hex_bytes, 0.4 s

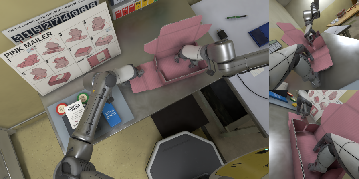R 234 957 407, 0 100 1, -90 0 43, 30, tips 13 17 134, 17 79 135, 7 47 78, -11 43 70. L 0 962 329, 27 95 15, -83 31 -46, 27, tips 15 -20 122, 17 -79 123, 7 -47 80, -11 -44 71. Base. Camera 975, 0 96 28, 100 0 0

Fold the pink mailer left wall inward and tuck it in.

800800800800800800B688008008008008008008008008008008028158147396A192E7E87FBE258037DF80A800800800800800800800800800800800800
